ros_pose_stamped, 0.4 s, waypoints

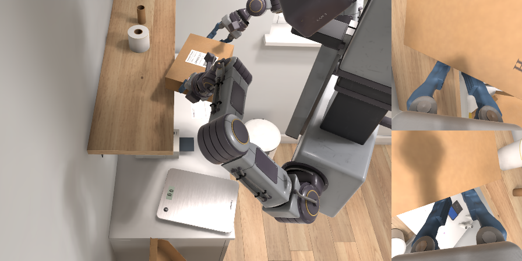R 455 -228 1420, 55 51 -66, 73 8 67, 16. L 429 9 1418, 57 -22 -79, -82 -10 -56, 16. Base. Camera 111 692 2253, 23 -55 -80, -89 -44 5
right_pose: {position: {x: 0.4550, y: -0.2284, z: 1.4204}, orientation: {x: 0.545, y: 0.731, z: 0.403, w: 0.077}}
right_gripper: {position: 0.0157}
left_pose: {position: {x: 0.4290, y: 0.0088, z: 1.4176}, orientation: {x: -0.681, y: 0.658, z: -0.297, w: 0.123}}
left_gripper: {position: 0.0161}
base: {forward: 0.0000, left: 0.0000, turn_left: 0.000}

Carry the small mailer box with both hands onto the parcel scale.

right_pose: {position: {x: 0.3951, y: -0.2644, z: 1.3956}, orientation: {x: 0.528, y: 0.743, z: 0.408, w: 0.061}}
right_gripper: {position: 0.0160}
left_pose: {position: {x: 0.3807, y: -0.0428, z: 1.3942}, orientation: {x: -0.660, y: 0.676, z: -0.307, w: 0.110}}
left_gripper: {position: 0.0160}
base: {forward: 0.0001, left: -0.0005, turn_left: 0.000}
